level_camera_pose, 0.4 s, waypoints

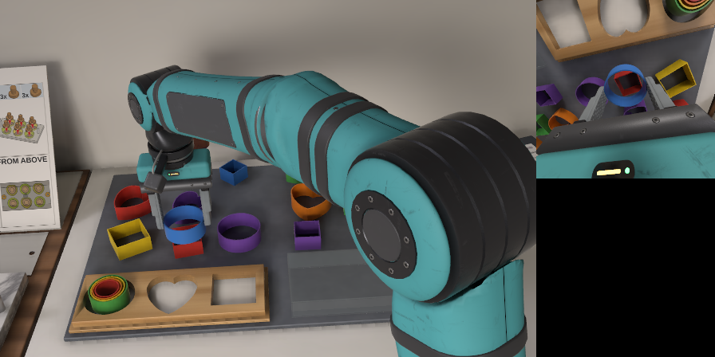R -177 648 835, 0 100 1, -100 0 -5, 67. Camera 734, -3 57 82, 100 6 0
R456662459500600501400500495067

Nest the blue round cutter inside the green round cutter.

R433663435500600500400500495057
